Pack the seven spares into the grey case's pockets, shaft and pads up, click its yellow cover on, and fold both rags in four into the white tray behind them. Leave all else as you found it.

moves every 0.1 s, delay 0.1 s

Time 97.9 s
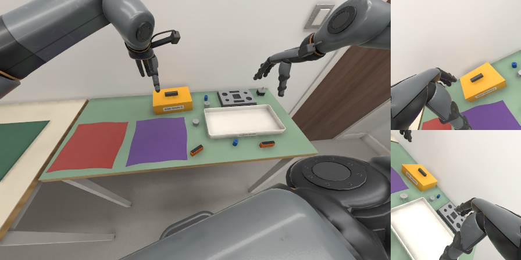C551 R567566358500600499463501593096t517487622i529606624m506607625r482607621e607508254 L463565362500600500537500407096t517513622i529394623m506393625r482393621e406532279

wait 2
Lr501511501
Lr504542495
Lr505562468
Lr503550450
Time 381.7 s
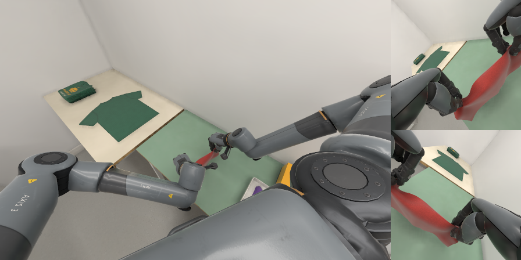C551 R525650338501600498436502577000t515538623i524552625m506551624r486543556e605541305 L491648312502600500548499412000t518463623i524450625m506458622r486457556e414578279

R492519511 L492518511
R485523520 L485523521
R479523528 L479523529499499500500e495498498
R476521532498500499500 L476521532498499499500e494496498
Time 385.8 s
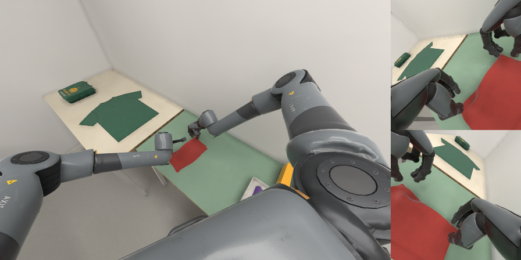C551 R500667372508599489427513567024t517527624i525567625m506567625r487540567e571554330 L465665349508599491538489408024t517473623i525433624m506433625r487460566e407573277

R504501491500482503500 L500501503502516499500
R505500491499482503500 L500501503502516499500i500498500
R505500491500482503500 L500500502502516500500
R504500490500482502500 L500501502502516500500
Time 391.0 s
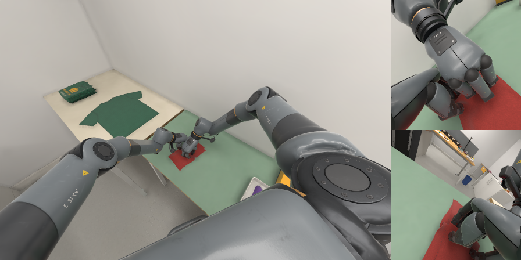C551 R492681347499600501423500437011t517531624i524558626m506559625r487540567e555568332 L482681362502600499422501438019t516473623i525437625m506438625r487460566e435575288

Rt500507500i500497499m500494500 Lt500495500i500505500m500505500
Rt501508499m500494499 Lt500495500i499506500m500506500
Rt501504499m500494500 Lt500494500i499506500m500506500
Rm500494499 Lt500494500i499507500m500501500
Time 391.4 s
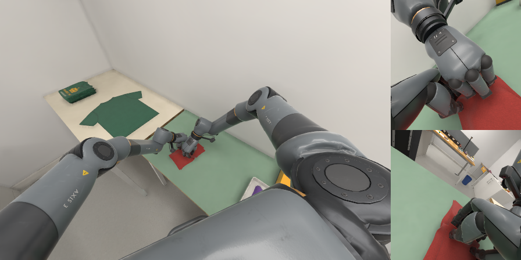C551 R492681347499600501423500437004t516535625i524557626m506554625r487540567e555568332 L482680363501600499422501438010t517469624i524442625m506442625r487460566e435575288

Rt501509497i500494498m500497498 Lt500494499i499507499m500499499
Rt503521493i499489496m500493495r500500498 Lt500494499i499508498
Rt504531488i499484494m500488493r500500497 Lt500494498i499506498m500504498
Rt505534485i499483492m500487492r500500497 Lt502484495i499511496m500510497r500499498
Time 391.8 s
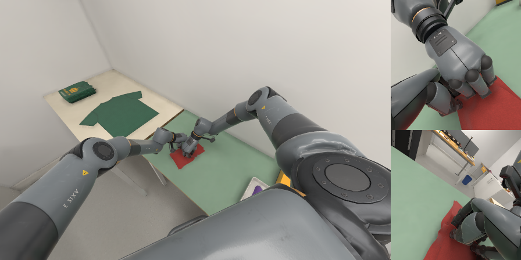C551 R492681347499600501423500437002t515535624i524555625m506552624r487540566e555568332 L482680362502600499422501438005t517466624i524446626m506442625r487460566e435575288

Ri499484493r500500497 Lt503474489i499516493m500514494r500500497
Rr500500497 Lt504471487i499517492m500513493r500500497
Rr500500497 Lt504471487i499517492m500512493r500500497
Rr500500497 Lr500500497
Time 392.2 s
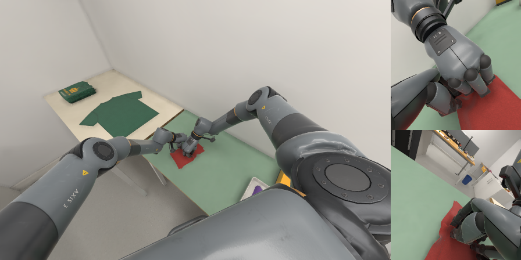C551 R493681348499600501423500437000t515537624i524554625m506552624r487540562e555567332 L482681362501600499422501438000t517464623i524447625m506447624r487460563e435575288

R501499499r500500497 L499499500r500500497
R501487499 L499488500i498518492r500500497
R500472500r500501498 L499471501
R500457500 L499456500m500512494r500499498
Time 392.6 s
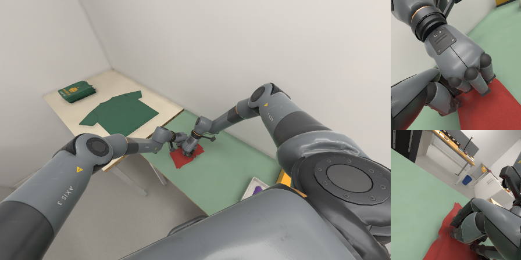C551 R493677346500600501423500437000t515537624i524554625m506552624r487540558e557565331 L482677361501600499422500438000t517463623i524446626m506448623r487460559e433572288

R500449498r500501499 L500448498
R500446498r500501499 L501446499r500499499
R501447499500501500500r500501499e518463496 L502446500500501500500t504471487i498520492r500499499
R502448499500503500500r500501499 L505447501499503500500r500499499
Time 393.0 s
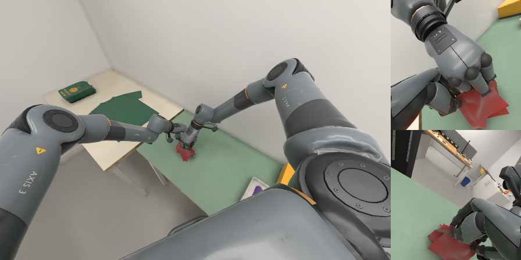C551 R493655347499600501423500437000t515537624i524553625m506552624r487542557e563548333 L482655362501600500422500438000t517463623i524446626m506448623r487459558e427552291

R502458497500506501500 L509458500499507500500r500499499
R503476495500510501500 L513476499499511500500t504470487m500512494
R504492495500511500500 L514491498499511500500
R502498497500509500500 L510497500500509500500
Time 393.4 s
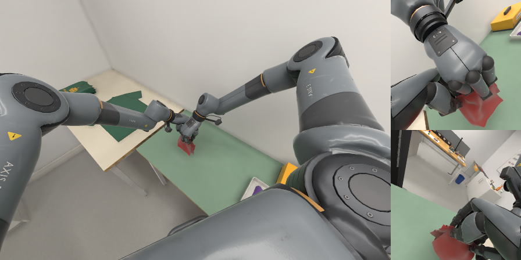C551 R494640345499600502416500446000t515538624i524554625m506552624r486543556e571536329 L487640361501600499415500447000t517464623i524447626m506449624r486457556e429537291

R501500498500505500500 L506500501500506500500t504469486i498520491m500512493
hold
L501500499
hold
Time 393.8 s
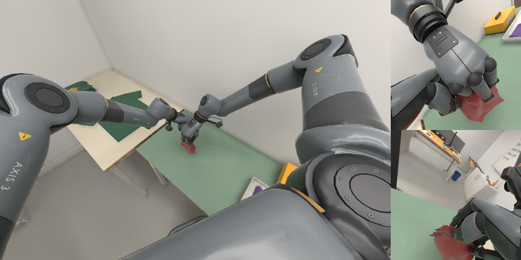C551 R495639344499600503413501451000t515538624i524554625m506552624r486543556e574535327 L489640361500600499411500454000t517464623i524447626m506449624r486457556e432537291

hold
hold
hold
B497500496
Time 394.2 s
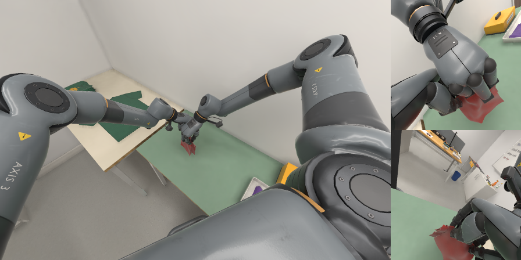C551 R495639344499600503413500451000t515538624i524554625m506552624r486543556e574535328 L489639361500600499411500453000t517464623i524447626m506449624r486457556e432537292

B490500485
B479501469
R503498497500501501500 L503498497 B469501452
B460502440
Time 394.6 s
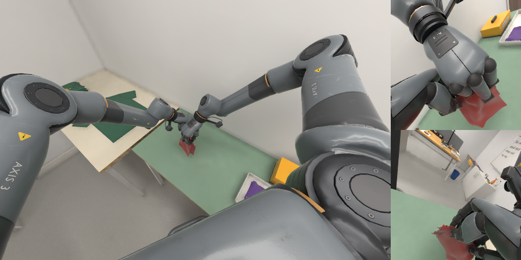C551 R495640343500600502413501451000t515538624i524553625m506552624r486543556e573535329 L490640360501600498411500453000t517464623i524447626m506449624r486457556e432537290

R505497495 L506497495 B455503433
B451503429
R499500499501500500500 B452503430
B454503434
